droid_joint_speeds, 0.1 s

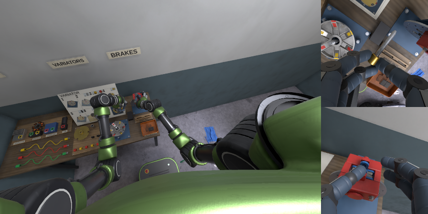R joints -22 3 95 29 -48 56, 645 3 226, 90 4 -43, 19 -92 33, 24, tips 0 -22 145, 12 18 146, -12 21 147. L joints -3 7 107 32 -85 126, 558 144 228, 12 1 -99, 49 -87 6, 0, tips 0 9 145, 12 -12 148, -12 -1 144. Torso joints 813. Base. Camera 99 -15 951, 48 -13 -87, -26 -97 0

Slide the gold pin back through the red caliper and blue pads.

[0.96, -0.32, 0.05, 1.58, -0.96, -1.46, 0.80, 0.000, 0.000, 0.000, 0.000, 0.000, 0.000, 0.000, -0.005, -0.010, -0.42, 0.08, -0.24, -0.25, 0.40, 0.30, 1.00, 0.000, 0.000, 0.000, 0.000, 0.000, 0.000, 0.000, 0.000, 0.000, 0.000, 0.000, 0.000, 0.00]
